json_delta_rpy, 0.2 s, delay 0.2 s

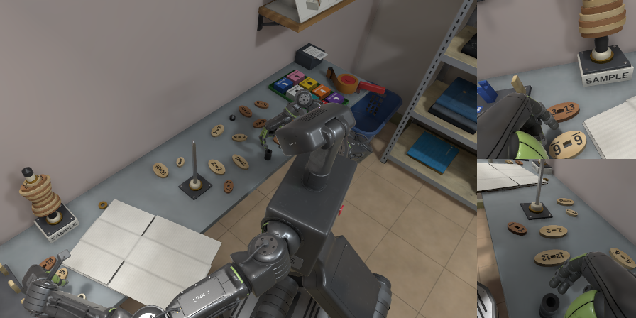R 255 -350 73, -19 33 -92, 87 50 0, 43, tips 15 18 124, 23 76 125, 7 76 125, -10 41 66, -21 39 60. L 599 470 48, 4 -37 -93, -100 -6 -1, 33, tips 15 -13 124, 15 -80 126, 7 -43 74, -10 -40 66, -21 -39 59. Base. Camera -46 650 1123, 27 -61 -74, -88 -47 6

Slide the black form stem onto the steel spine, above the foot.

{"right": {"position": {"x": 2.9, "y": 2.5, "z": -13.1}, "grip": 0.33, "thumb": {"thumb_x": -0.1, "thumb_y": 8.0, "thumb_z": -0.2}, "index": {"index_x": 0.0, "index_y": -7.8, "index_z": -0.3}, "middle": {"middle_x": 0.0, "middle_y": -9.2, "middle_z": -0.1}}}
